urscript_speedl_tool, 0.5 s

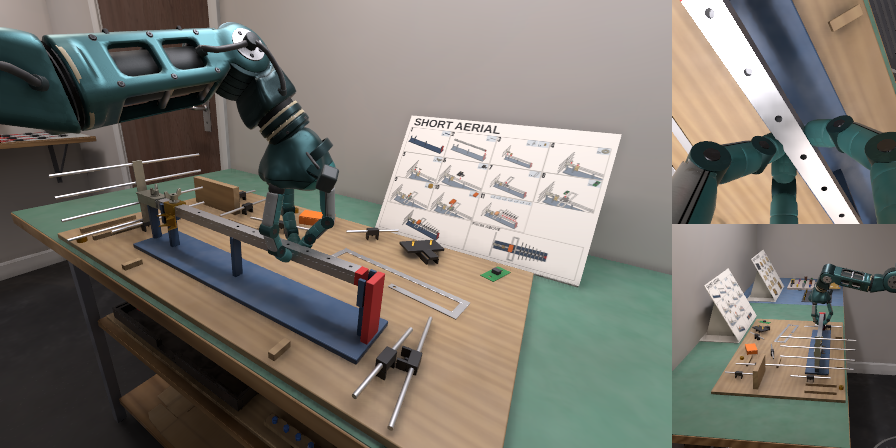R -44 208 422, 1 100 0, -100 1 5, 8, tips 0 -6 151, 22 13 152, -5 3 151. Base. Camera 315, 2 38 93, 100 -5 0

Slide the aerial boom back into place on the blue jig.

speedl(in_tool([0.000, -0.004, -0.030, -0.01, 0.00, 0.00]), a=5)
rq_move(220)
set_thumb([0.000, 0.000, 0.000])
set_index([0.000, 0.000, 0.000])
set_middle([0.000, 0.000, 0.000])
set_base([0.000, 0.000, 0.000])
